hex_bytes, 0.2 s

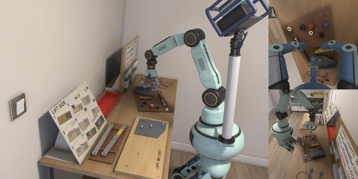R 182 632 1618, 10 99 -1, -72 8 69, 46, tips 0 -32 135, 27 16 133, -27 15 133. Base. Camera 784, 3 38 93, 100 -9 0

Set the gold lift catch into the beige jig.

7578E78A681D7E1B80AE28007B27F984582C8177BB82C817800800800
